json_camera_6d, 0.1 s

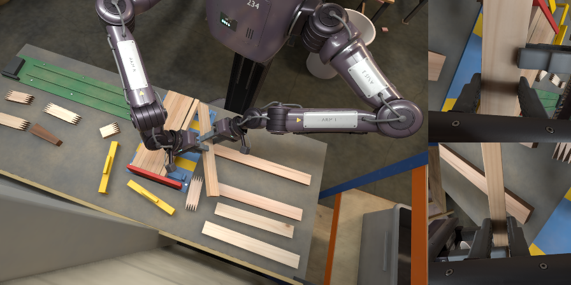R -40 25 840, 66 21 73, -75 32 58, 18. L -22 -8 871, -75 33 58, -65 -21 -73, 44. Base. Camera 933, 6 -38 -92
{"right": {"position": [-0.040, 0.025, 0.840], "rotation": [0.116, 0.924, -0.366, -0.746, 0.324, 0.582], "gripper": 0.018}, "left": {"position": [-0.022, -0.008, 0.871], "rotation": [0.116, 0.921, -0.372, -0.654, -0.211, -0.726], "gripper": 0.044}, "base": [0.000, 0.000, 0.000]}

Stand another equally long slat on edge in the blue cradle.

{"right": {"position": [-0.041, 0.025, 0.840], "rotation": [0.115, 0.923, -0.367, -0.747, 0.324, 0.580], "gripper": 0.000}, "left": {"position": [-0.022, -0.009, 0.871], "rotation": [0.116, 0.921, -0.371, -0.654, -0.210, -0.727], "gripper": 0.062}, "base": [0.000, 0.000, 0.000]}
